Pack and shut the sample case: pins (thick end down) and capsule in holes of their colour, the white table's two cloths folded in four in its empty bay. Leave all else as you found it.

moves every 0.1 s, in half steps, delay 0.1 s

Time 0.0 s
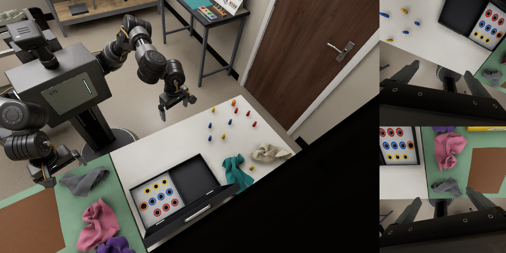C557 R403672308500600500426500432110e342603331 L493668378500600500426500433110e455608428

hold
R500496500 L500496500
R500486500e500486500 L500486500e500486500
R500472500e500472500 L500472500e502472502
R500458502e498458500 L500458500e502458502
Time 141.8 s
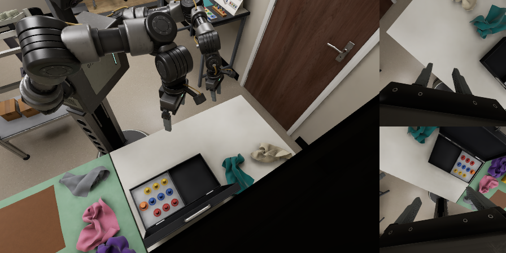C557 R501634356500600500473500404110e437566343 L546689432524597489458500409049e507611494

B500500545
R498500498 L501500496 B500500535
B500500524
R499500496 B500500514
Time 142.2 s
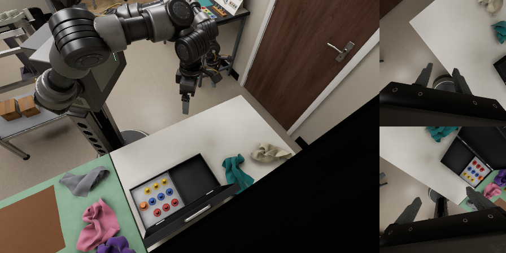C557 R509634369500600500483500401110e447566350 L546689449525597491468500405049e500612507

R497500494 L499498494
B500500501
B500500501
B500500504
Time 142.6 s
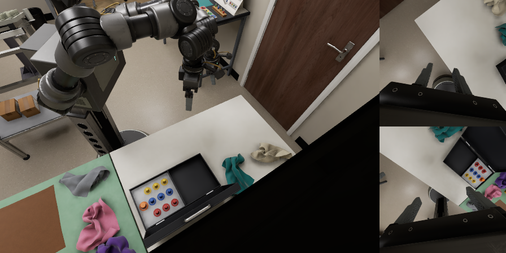C557 R510634370500600500485500401110e448566350 L546689451525597492469500405049e499611508

B500500506
B500500508
B500500509
B500500510
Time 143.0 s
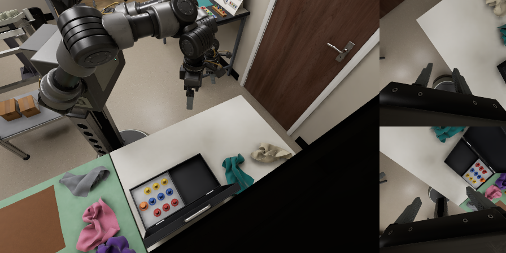C557 R511634373500600500487500401110e449566352 L545689454525597492471500404049e497611511

B500500511
B500500513
B500500514
B500500515
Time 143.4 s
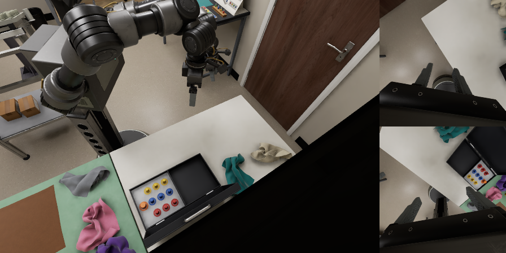C557 R513634378500600500491500400110e452566354 L544689460525597493475500403049e494611515

B500500516
B500500516
B500500517
B500500517
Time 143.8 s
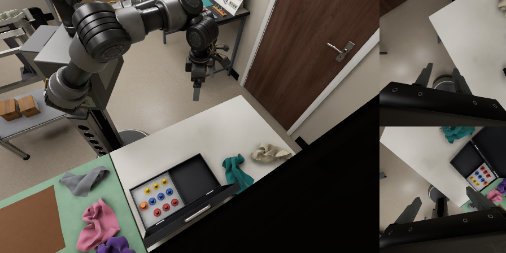C557 R515634383500600500495500400110e456566358 L543689467526597494479500402049e491611520

B500500518
B500500518
B500500519
B500500518
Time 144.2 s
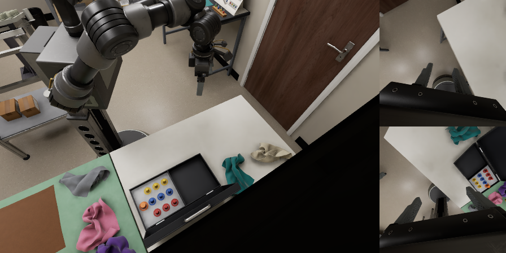C557 R518634391500600500500500400110e460566362 L541689476526597496484500401049e486611526

B500500518
B500500517
B500500517
B500500516
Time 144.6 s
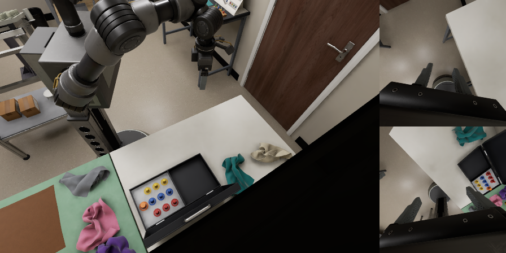C557 R520634398500600500505500400110e464566366 L539689484526597497489500401049e481611531

B500500516
B500500515
B500500514
B500500513
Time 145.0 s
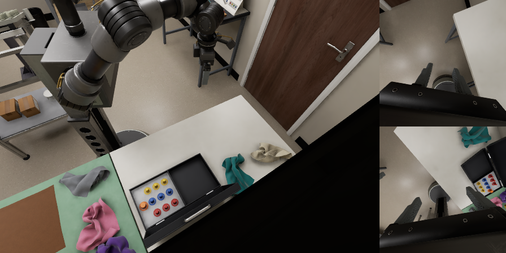C557 R522634405500600500510500401110e467566370 L536689492526597498495500400049e476611536

B500500512
B500500511
B500500509
B500500507
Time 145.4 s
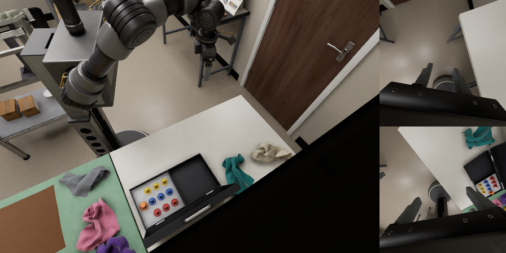C557 R523634410500600500514500401110e469566373 L534689497526597499498500400049e473611539

B500500506
B500500505
hold
B500500501
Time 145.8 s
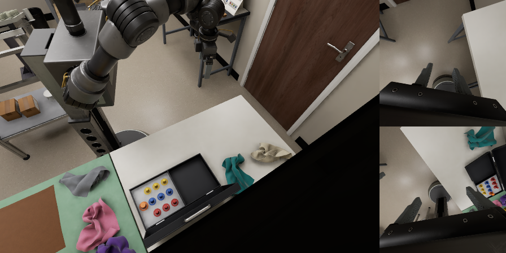C557 R523634411500600500515500401110e470566374 L533689499526597500499500400049e472611540

hold
hold
hold
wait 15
B495500500
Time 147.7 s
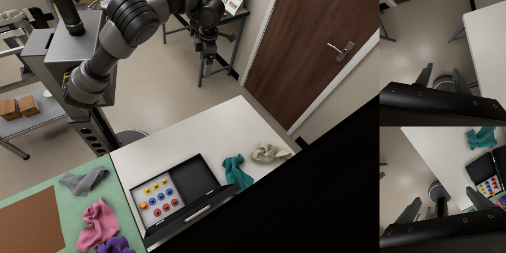C557 R523634412500600500515500401110e470566374 L533689499526597500499500400049e472611540

B484500500
B469500500
B455500500
B446500500
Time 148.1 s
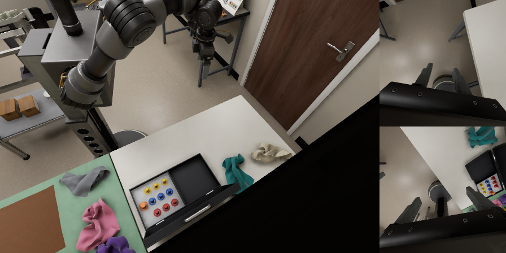C557 R517635411499600500515500401110e458566372 L527690498525597500499500400049e460611538

B440500500
B438500500
B441500500
B448500500
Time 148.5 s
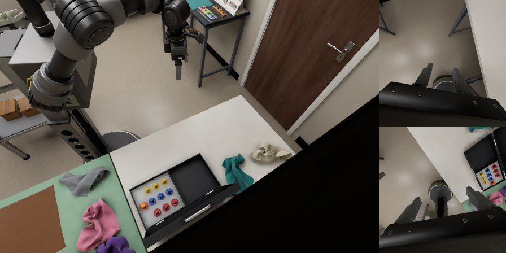C557 R488633406500600500515500401110e433566368 L498688494527596500499500400049e435611534

B459500500
B472500500
B487500500
B497500507
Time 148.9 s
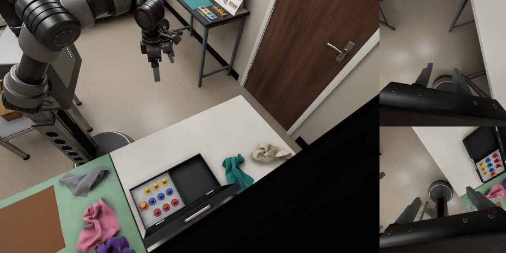C557 R472633404500600500515500401110e420566366 L482688491527596500499500400049e422611533

B501500521
B501500539
R499498508 L497500508 B500500554
B500500563
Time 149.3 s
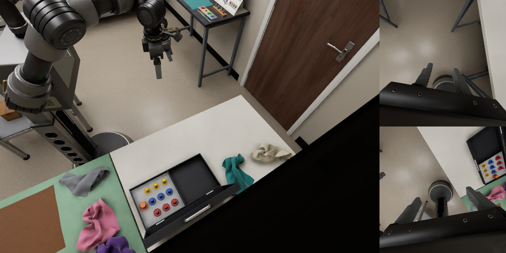C557 R476635414499600500522500403110e426566376 L480689503526597502507500400049e411611541

R491496507 B500500568
B500500567
B500500562
B500500550
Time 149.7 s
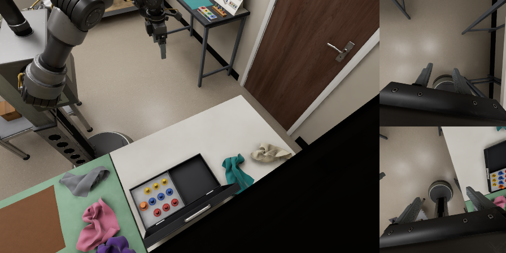C557 R474634447500600500543500410110e434566395 L458689534525597507528500404049e388611555

B500500535
R497498496 B500500518
R499498494 L501498496 B502500505
R503500492 B507500499
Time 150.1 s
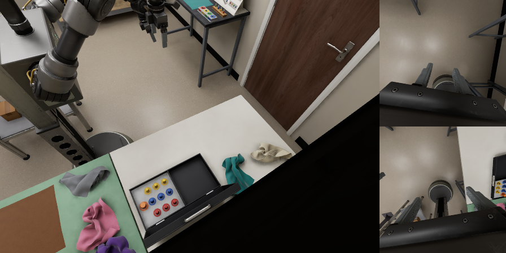C557 R472634457500600499549499413110e437566402 L450689542525596509535499406049e379611558

B513500498
L506504501 B520500499
B526500500
B532500500
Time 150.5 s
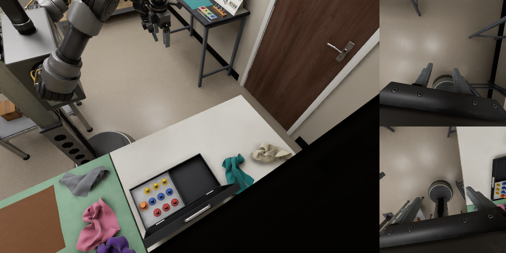C557 R478634458500600500549500413110e444566405 L457689544525596509535500406049e386612562

B537500500
B542500500
B548500500
B552500500
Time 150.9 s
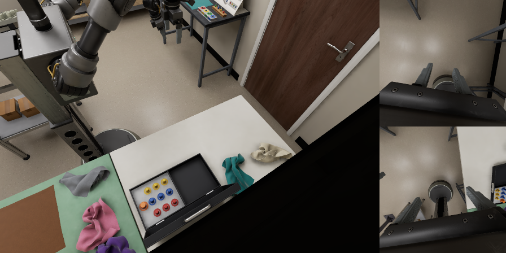C557 R492634467500600500549500413110e459566414 L471689552525596509535500406049e402612570

L502502502 B556500500
B560500501
B564500501
B567500500
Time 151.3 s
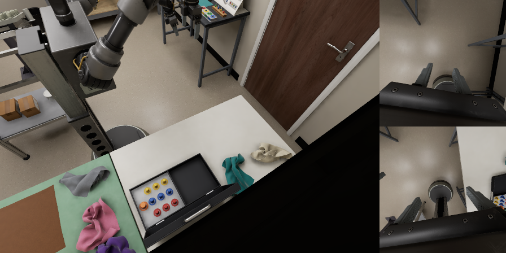C557 R517634481500600500549500413110e481566427 L495689566525596509535500406049e424611583

B568500500
B571500500
B572500500
B571500500
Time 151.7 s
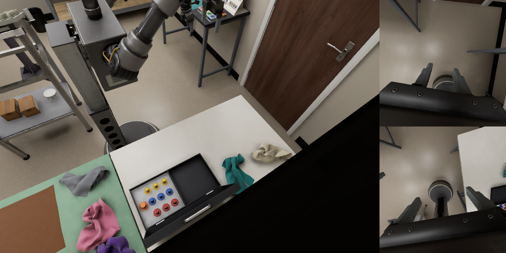C557 R543634495500600500549500413110e507566441 L522689581525597509535500406049e449611597

B572500501
B573500501
B571500500
B569500500
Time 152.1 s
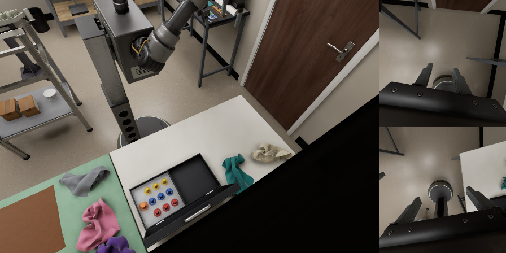C557 R569634510500600500549500413110e533566456 L548689596525597509535500406049e476611612

B566500500
B562500500
B560500500
B556500500
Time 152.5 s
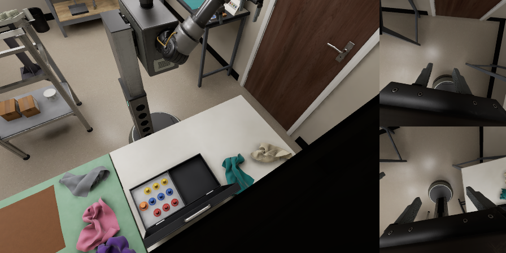C557 R593634524500600500549500413110e557566469 L572689609524597509535500406049e499611625

B552500500
B547500500
B542500500
B537500500
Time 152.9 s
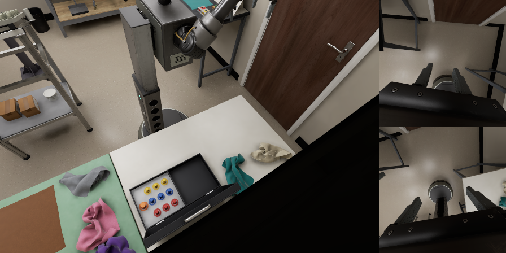C557 R609634533500600500549500413110e575566479 L588689618524597509535500406049e517611635

B531500500
B525500500
B519500500
B512500500
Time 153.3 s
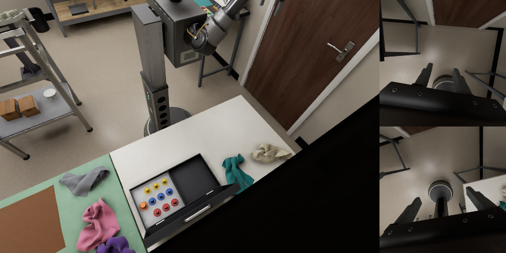C557 R621634539500600500549500413110e584566485 L599689625524597509535500406049e527611641

B506500500
B502500498
B500500493
B501500486
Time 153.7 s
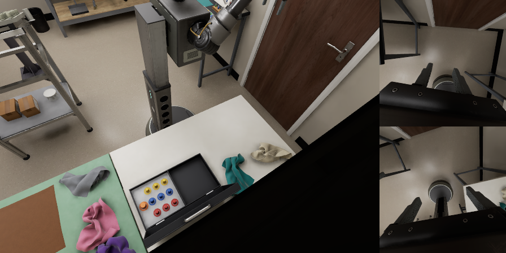C557 R622634540500600500549500413110e586566485 L601689625525597509535500406049e529611641

B502500478
R504502497 L504502499 B503500471
L504502497 B503500464
B504500458
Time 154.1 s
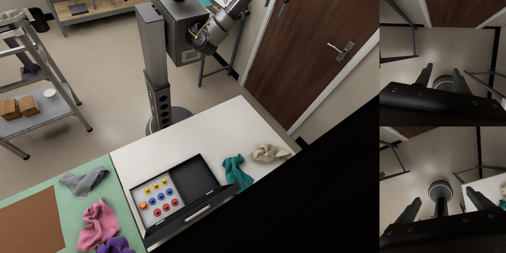C557 R625634528500600500541500409110e584566477 L611689615525597507527500404049e541612637

B504500452
R498498498 L500498498 B505500447
B506500442
B506500436
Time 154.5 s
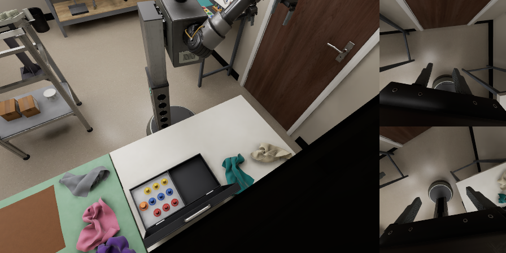C557 R627634510500600500529500404110e580566462 L625689597526597503514500401049e561612627

L500500498 B506500431
R499500496 B507500427
B508500424
B508500420
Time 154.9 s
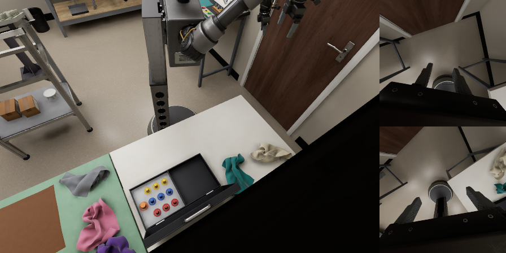C557 R626634477500600500506500400110e570566444 L644689563526597497490500400049e587612609

L500500498 B507500417
B508499415
B508499414
R498498498 B508499413
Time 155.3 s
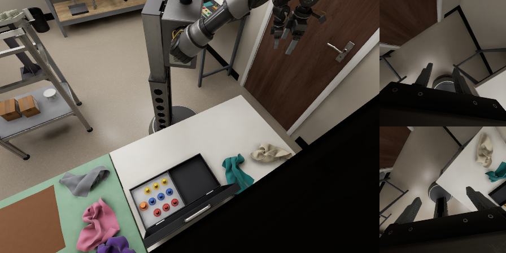C557 R618634448500600500484500401110e553566425 L654689527525597492469500405049e611612581

B508499413
B509499414
B508499414
B508499416
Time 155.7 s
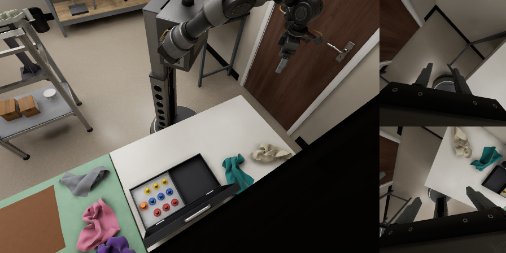C557 R598634412500600500457500410110e532566411 L656689479521597485443500418049e627612547

B508499418
B508499421
B507499424
B507499427
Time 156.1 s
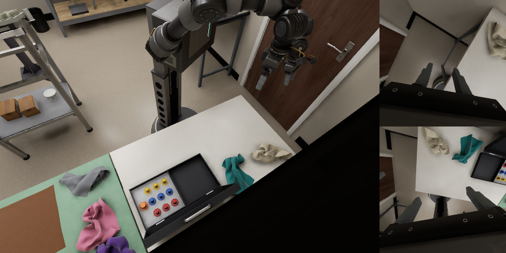C557 R577634391500600500439500421110e510566403 L648689444518597481427500431049e635612513

R500500502 L500498502 B506500432
B506500436
B505500442
B505500446
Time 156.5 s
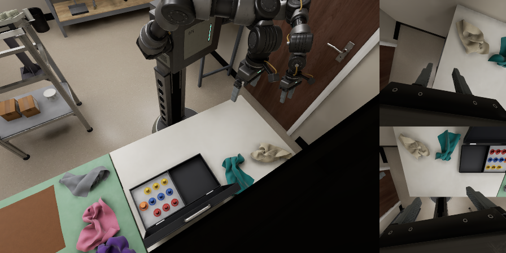C557 R554634376500600500425500434110e492566400 L634689414514597478415500447049e635611485

L502500502 B505500452
B504500459
R502500502 L502500502 B503500465
B503500471
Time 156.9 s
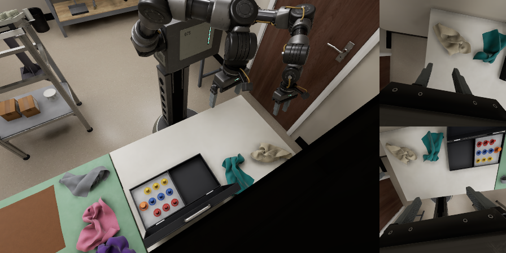C557 R535634367500600500416500446110e479566401 L620689393510597476408500460049e632612467

R501498504 B502500479
L502500502 B501500486
R504498503 L503500504 B501500492
hold
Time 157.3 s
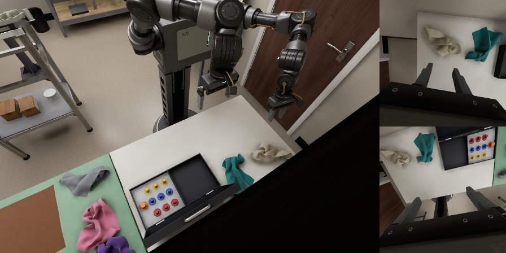C557 R529634366500600500413500450110e475566401 L615689388509597476407500464049e630612460

R502500500
hold
hold
L498500500
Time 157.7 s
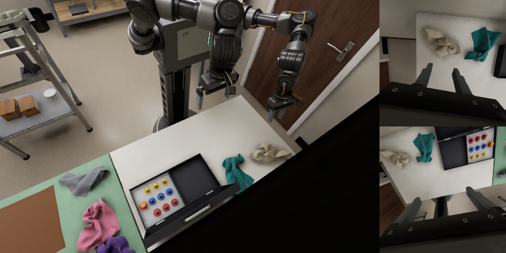C557 R530634366500600500413500450110e475566401 L615689388509597476406500465049e631612460

R500508500500498500500 L494504499
R502518498498496500494 L490510499498500500500
R503532496498494498500 L482518498496500497500
R501546496498492498486 L474524495492500497497
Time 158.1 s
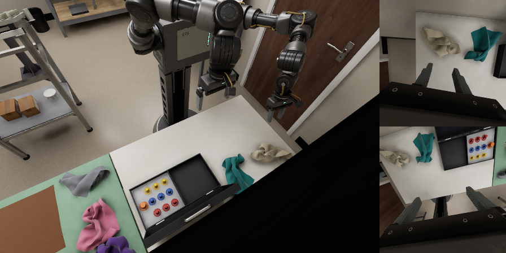C557 R530637365500600499415500448108e474567399 L613691388510596474407500464049e631613459

R499562494496490497500 L461534493490502497500
R501576492494488497492 L453542490490502497500
R503590490495484495500 L447550491488500496497
R506600489495482495490 L443554488486500496500
